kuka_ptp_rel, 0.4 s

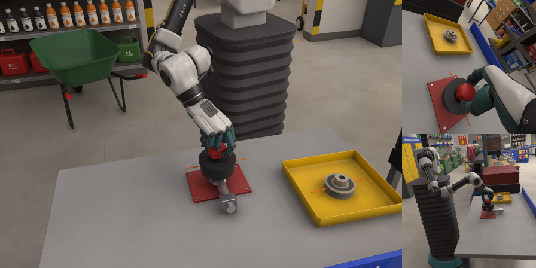R joints 13 35 103 51 -79 -21, 482 -348 122, -1 0 -100, 86 51 0, 38, tips 13 19 124, 24 72 125, 6 72 125, -9 40 61, -21 40 54. Torso joints 453. Base. Camera 1110 -629 638, -77 29 -56, 38 93 -3

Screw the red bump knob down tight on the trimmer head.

PTP_REL {A1 -0.91, A2 -16.17, A3 3.38, A4 -41.78, A5 -5.40, A6 37.57}
GRIP(23.2)
SET_ring({ring_x -0.9, ring_y 0.9, ring_z -2.2})
SET_little({little_x -0.4, little_y 1.0, little_z -2.3})
